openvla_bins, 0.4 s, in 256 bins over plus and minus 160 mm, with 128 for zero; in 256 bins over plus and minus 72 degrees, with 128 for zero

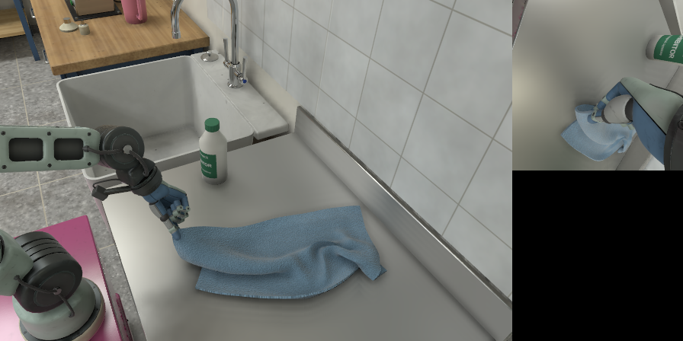R -160 128 824, 42 91 -5, 22 -5 97, 0, tips 12 36 105, 14 44 106, 5 38 53, -8 36 47, -18 35 42. Camera 719, 3 -74 -67

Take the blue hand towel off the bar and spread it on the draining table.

80 118 171 131 119 136 0 128 128 128 128 128 128 128 128 128 128 128 128 128 128 128
